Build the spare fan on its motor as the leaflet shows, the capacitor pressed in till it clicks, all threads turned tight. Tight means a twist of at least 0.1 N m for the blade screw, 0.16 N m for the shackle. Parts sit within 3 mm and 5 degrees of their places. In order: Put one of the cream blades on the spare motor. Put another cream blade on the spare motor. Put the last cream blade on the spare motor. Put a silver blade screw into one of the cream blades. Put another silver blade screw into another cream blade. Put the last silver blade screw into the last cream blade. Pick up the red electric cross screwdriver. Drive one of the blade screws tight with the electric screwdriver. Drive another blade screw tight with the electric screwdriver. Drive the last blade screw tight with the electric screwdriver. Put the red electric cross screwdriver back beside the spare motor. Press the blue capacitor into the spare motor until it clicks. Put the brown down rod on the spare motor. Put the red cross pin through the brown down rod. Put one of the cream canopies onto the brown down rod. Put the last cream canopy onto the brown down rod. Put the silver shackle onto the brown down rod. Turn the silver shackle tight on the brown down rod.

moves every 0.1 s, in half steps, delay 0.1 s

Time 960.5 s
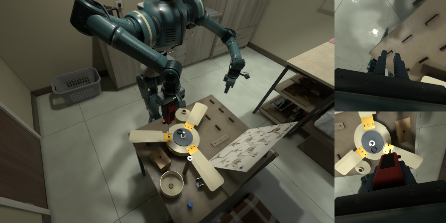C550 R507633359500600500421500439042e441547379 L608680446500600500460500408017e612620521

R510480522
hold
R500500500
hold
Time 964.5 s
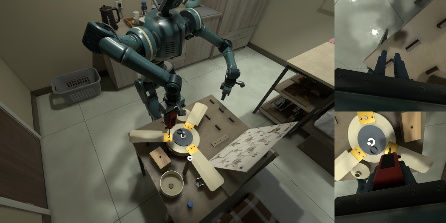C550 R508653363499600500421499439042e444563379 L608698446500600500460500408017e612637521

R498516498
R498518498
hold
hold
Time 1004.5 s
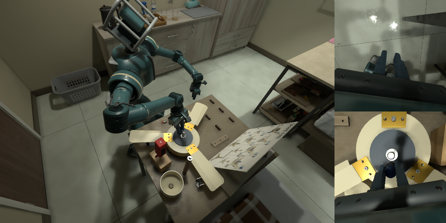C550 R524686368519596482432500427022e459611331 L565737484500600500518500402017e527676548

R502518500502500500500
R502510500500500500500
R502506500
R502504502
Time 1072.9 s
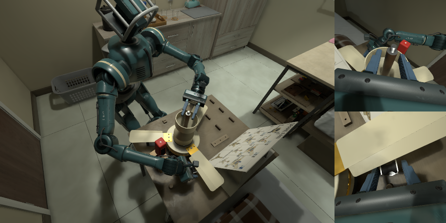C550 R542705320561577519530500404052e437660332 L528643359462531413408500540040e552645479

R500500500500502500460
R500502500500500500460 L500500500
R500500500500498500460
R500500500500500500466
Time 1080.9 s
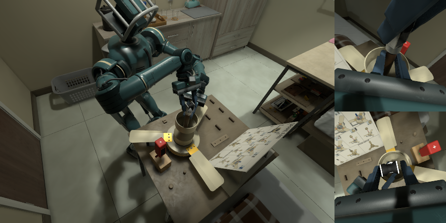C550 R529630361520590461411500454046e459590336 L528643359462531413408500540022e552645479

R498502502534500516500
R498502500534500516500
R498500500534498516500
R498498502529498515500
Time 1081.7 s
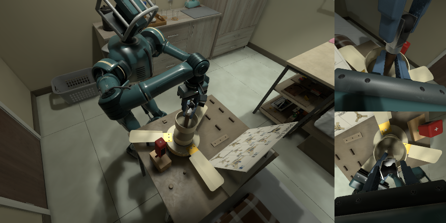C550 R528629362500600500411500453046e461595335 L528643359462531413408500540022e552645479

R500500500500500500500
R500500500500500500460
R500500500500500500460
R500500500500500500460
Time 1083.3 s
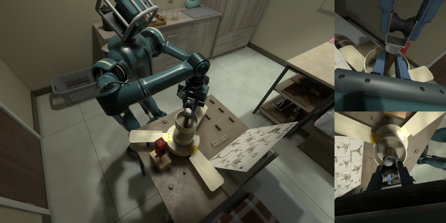C550 R528629362500600500418500557033e459591336 L527643359462531413409500540022e552645479

R500500500500524500500
hold
hold
R500500500500498500513
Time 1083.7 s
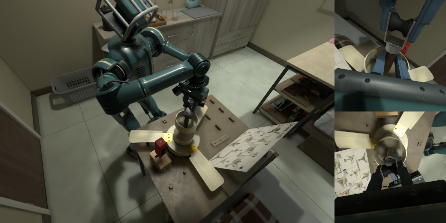C550 R528629362500600500424500565033e459590336 L527643359462531413409500540022e552645479

hold
hold
hold
R500500500500494498500
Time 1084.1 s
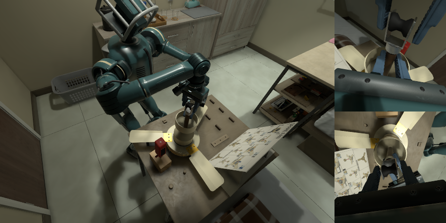C550 R528629362500600500424500565046e459590336 L528643359462531413408500540022e552645479

R500500500500458498500
R500500500500418500500
R500500500498398502500
R500500500498394500500
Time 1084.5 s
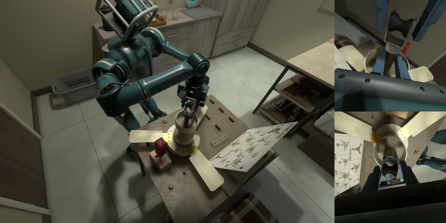C550 R528629362500600500402500519046e460593335 L528643359462531413408500540022e552645479

R500500500498394500500e502508498
R498502498498394500500
R500500500500396500500
R500500500500396500500e498498500
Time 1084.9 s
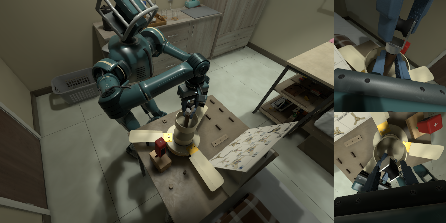C550 R528630362500600500412500452046e460594335 L528643359462531413408500540022e552645479

R500500500498396500500
R500500500498396500500
R500500500498394500500e500498500
R500500500498394500500e492488501
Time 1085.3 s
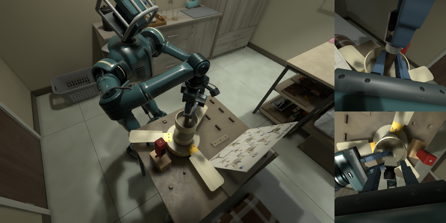C550 R528630362500600500471500404046e461595335 L528643359462531413408500540022e552645479

R500498500500396500500
R500500500500394500500
R500502500498394500500e498498500
R500500500498402500500
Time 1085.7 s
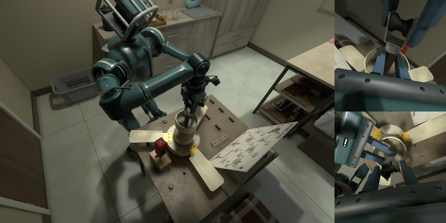C550 R528630362500600500547500412046e461595335 L528643359462531413408500540022e552645479

R500498500500438500500
hold
hold
R500500500500500500460
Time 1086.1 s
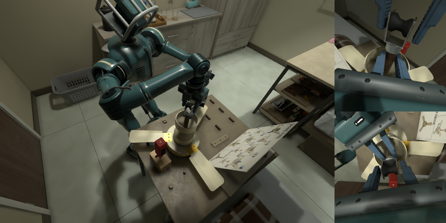C550 R528629362500600500576500435046e461595335 L528643359462531413408500540022e552645479

R500500500500500500460
R500500500500500500460
hold
R500500502500508500500
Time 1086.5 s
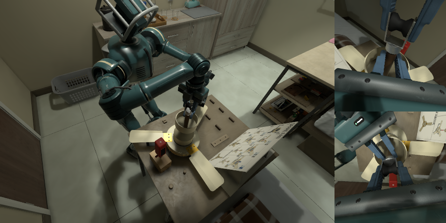C550 R528629362500600500576500435034e461595335 L527643359462531413408500540022e552645479

R500500502500544500500e494488503
R500500500502582500500
R500500500502602500500
R500500500502606500500
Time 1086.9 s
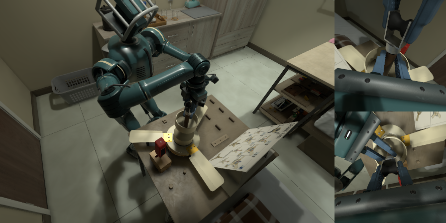C550 R528630362500600500535500406033e460593335 L527643359462531413408500540022e552645479

R500500502502604500500e493484505
R500500502502606498500
R500500502502604498500
R502500500502604500500
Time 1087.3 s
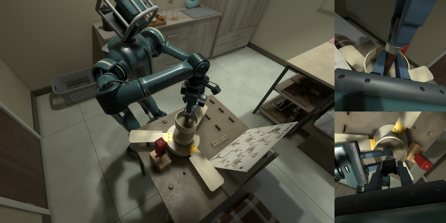C550 R528630362500600500467500405033e459590336 L527643359462531413409500540022e552645479

R502500500502606500500e493482507
R500500500502606498500
R500500500500604498500
R502500500500604498500
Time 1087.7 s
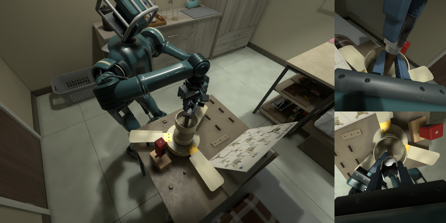C550 R528630362500600500410500456033e458587338 L527643359462531413409500540022e552645479

R502500500502606498500
R502500500502606498500e492478510
R500500500502604498500
R500500500500598498500
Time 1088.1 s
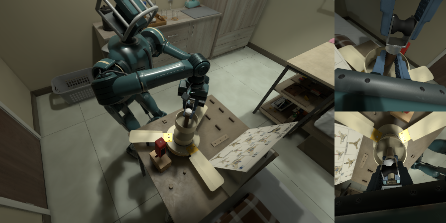C550 R528630362499600500409499541033e456582340 L527643359462531413409500540022e552645479

R502500500500562498500
R502500500500522498500
R500498500500504498500
R500498500
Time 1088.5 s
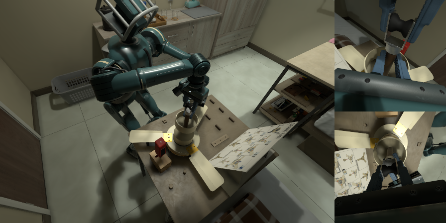C550 R528630362499600500424499565033e456581341 L527643359462531413409500540022e552645479

R500498500500500498513
hold
hold
hold
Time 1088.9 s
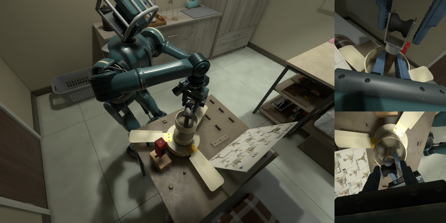C550 R528630362500600500424500565046e456581340 L528643359462531413408500540022e552645479

R500502500500492500500
R500502500498456500500
R500500500498418500500
R500500500498400500500
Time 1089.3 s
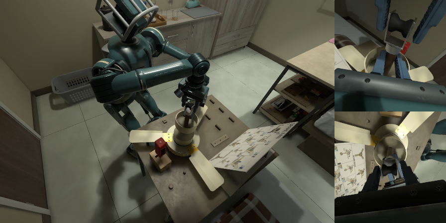C550 R528630362500600500411500546046e456582340 L528643359462531413408500540022e552645479

R500500498498396500500
R500500500500394500500e503512493
R500500500500394500500
R500500500498396500500
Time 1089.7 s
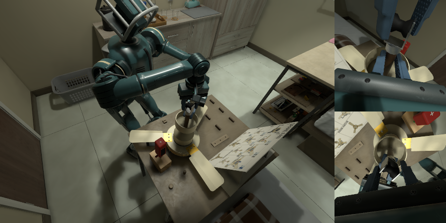C550 R528630362500600500404500471046e457586338 L528643359462531413408500540022e552645479

R500502500498396500500
R500502500498394500500
R500500500498394500500
R500500500498394500500e503510495
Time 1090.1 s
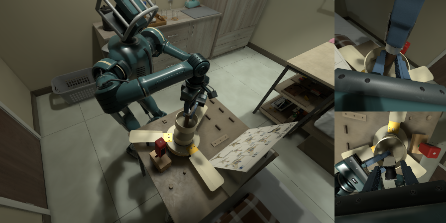C550 R528630362500600500462500407046e459590336 L528643359462531413408500540022e552645479

R500500500500396500500
R500500500500394500500
R500500500498396500500
R500500500498396500500
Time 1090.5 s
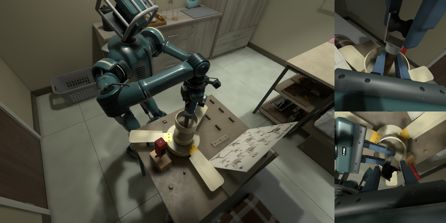C550 R528630362500600500539500408046e460593335 L528643359462531413408500540022e552645479

R500500500498402500500e502508498
R500500498500440500500
R500500500500478500500
hold
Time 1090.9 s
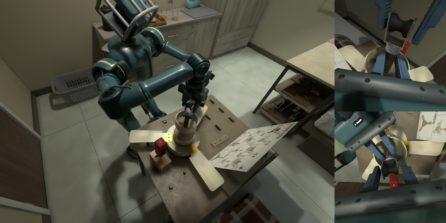C550 R528630362500600500576500435046e460595335 L528643359462531413408500540022e552645479

R500500500500500500460
R500500500500502500460
R500500500500502500460
R500500500500500500462
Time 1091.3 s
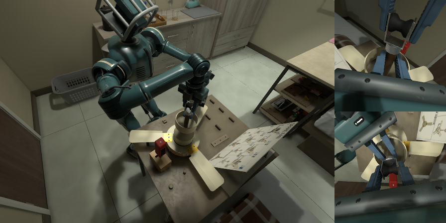C550 R528630362500600500576500435034e460595335 L527643359462531413408500540022e552645479

hold
hold
R500500500500508500500
R500500500500544500500
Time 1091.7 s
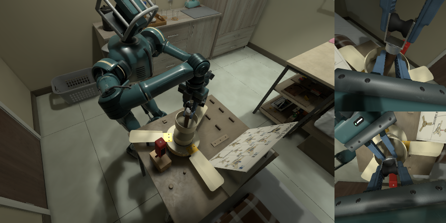C550 R528630362500600500576500435033e460595335 L527643359462531413408500540022e552645479

R500500500502582500500
R500500500502602500500
R500500500502604500500e493484505
R500500502502604500500
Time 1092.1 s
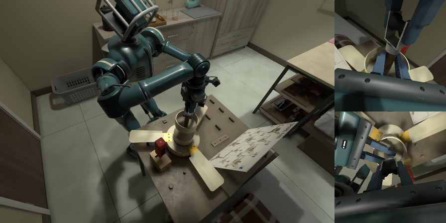C550 R528630362500600500516500401033e460592335 L527643359462531413408500540022e552645479

R500500502502606498500
R500500502502606498500
R502500500502606498500e493482505
R502500500502604498500
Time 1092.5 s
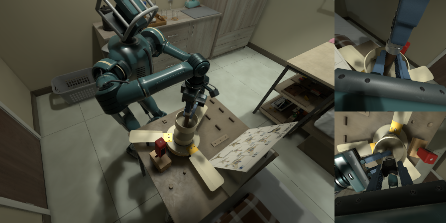C550 R528630362500600500449500414033e459590336 L527643359462531413409500540022e552645479

R502500500502604498500
R500498500502606498500
R502498500500606498500
R502498500500606498500e492478510
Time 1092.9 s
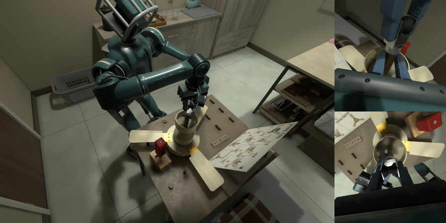C550 R528630362499600500401499484033e457586338 L527643359462531413409500540022e552645479

R502498500502604498500
R500498500502606498500
R500498500500598498500
R500498502500562498500
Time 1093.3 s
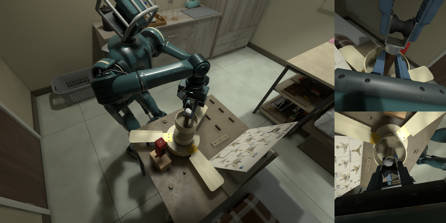C550 R528630362499600500418499557033e456582340 L527643359462531413409500540022e552645479

R500498500500522498500
hold
hold
R502498500500500498513
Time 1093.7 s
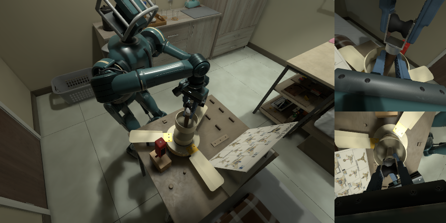C550 R528630362499600500424499565033e456582340 L527643359462531413409500540022e552645479

hold
hold
hold
R498500500498476500500
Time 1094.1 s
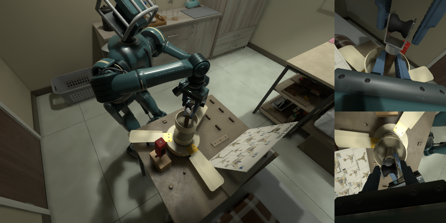C550 R528630362500600500424500565046e456582340 L528643359462531413408500540022e552645479

R498500500498434500500
R500502500498406500500e503512493
R500502500500396500500
R500500500498396500500
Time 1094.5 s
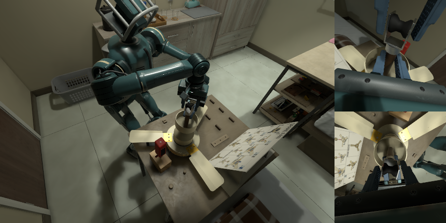C550 R528630362500600500400500509046e457584339 L528643359462531413408500540022e552645479

R500500498498396500500
R500500500498394500500
R500500500498394500500
R500502500498396500500e503512495
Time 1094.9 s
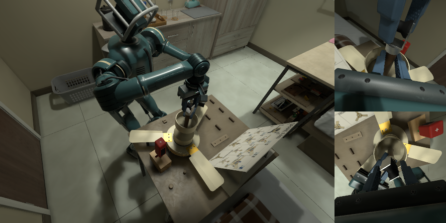C550 R528630362500600500423500436046e458589337 L528643359462531413408500540022e552645479

R500500500498396500500
R500500500500394500500
R500500500500394500500
R500500500498396500500
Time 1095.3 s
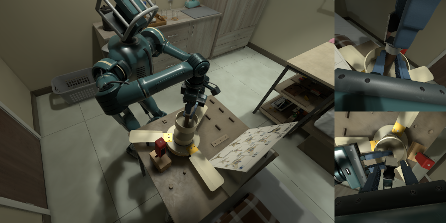C550 R528630362500600500490500400046e459592335 L528643359462531413408500540022e552645479

R500500500498396500500e504508497
R500502500498396500500
R500500500498394500500
R500500500500418500500
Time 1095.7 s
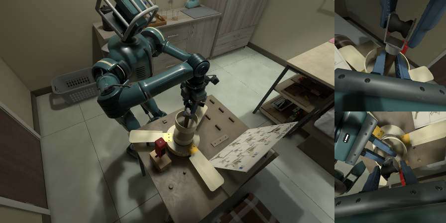C550 R528630362500600500555500417046e460593335 L528643359462531413408500540022e552645479

R500500500500460500500
hold
hold
R500500500500500500460
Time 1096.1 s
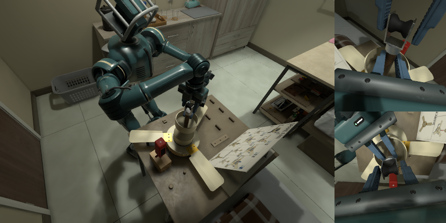C550 R528630362500600500576500435046e460595335 L528643359462531413408500540022e552645479

R500500500500500500460
R500500500500500500460
R500500500500500500464
hold
